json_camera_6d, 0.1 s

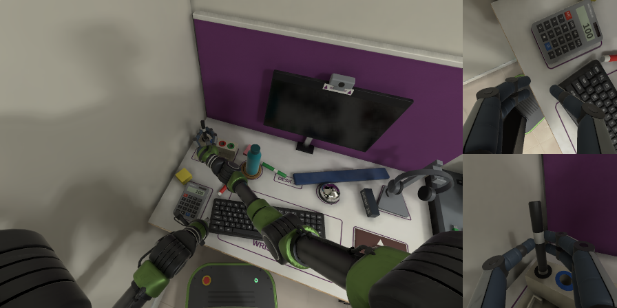R -120 -98 946, -19 -82 54, 98 -16 11, 11, tips 0 -15 145, 12 13 146, -12 14 146. L -127 269 743, -16 29 94, 76 -58 30, 30, tips 0 25 145, 12 -23 146, -12 -23 147. Base. Head 0 57. Camera 1599, 0 -54 -84
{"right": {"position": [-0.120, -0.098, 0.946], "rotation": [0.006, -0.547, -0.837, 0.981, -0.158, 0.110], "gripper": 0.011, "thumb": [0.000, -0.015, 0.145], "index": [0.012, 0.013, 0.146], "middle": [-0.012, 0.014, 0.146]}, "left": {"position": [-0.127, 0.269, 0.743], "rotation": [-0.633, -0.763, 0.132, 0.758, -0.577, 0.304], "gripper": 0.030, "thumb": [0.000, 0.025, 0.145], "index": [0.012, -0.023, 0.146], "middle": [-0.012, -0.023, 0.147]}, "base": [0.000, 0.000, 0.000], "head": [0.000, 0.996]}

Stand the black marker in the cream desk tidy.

{"right": {"position": [-0.119, -0.097, 0.947], "rotation": [0.006, -0.547, -0.837, 0.981, -0.157, 0.109], "gripper": 0.000, "thumb": [0.000, -0.001, 0.139], "index": [0.012, 0.002, 0.142], "middle": [-0.012, 0.002, 0.141]}, "left": {"position": [-0.127, 0.269, 0.743], "rotation": [-0.633, -0.763, 0.131, 0.758, -0.577, 0.304], "gripper": 0.031, "thumb": [0.000, 0.025, 0.145], "index": [0.012, -0.023, 0.146], "middle": [-0.012, -0.023, 0.147]}, "base": [0.000, 0.000, 0.000], "head": [0.001, 0.996]}
